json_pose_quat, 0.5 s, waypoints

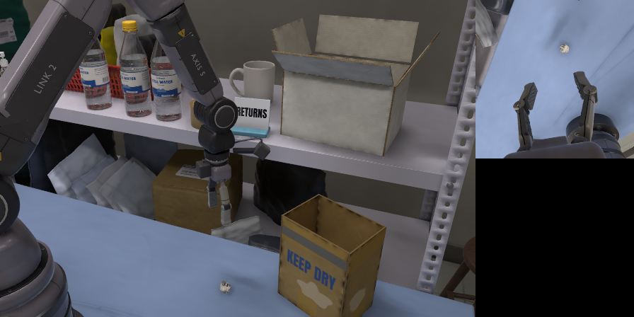R 365 77 179, 1 0 -100, 6 -100 0, 52. Camera 144 -581 640, 33 83 -45, 93 -37 0
{"arm": {"position": [0.365, 0.077, 0.179], "rotation": [0.001, -0.999, -0.032, -0.004], "gripper": 0.052}}

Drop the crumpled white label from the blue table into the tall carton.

{"arm": {"position": [0.364, 0.055, 0.061], "rotation": [0.002, -0.999, -0.047, -0.002]}}
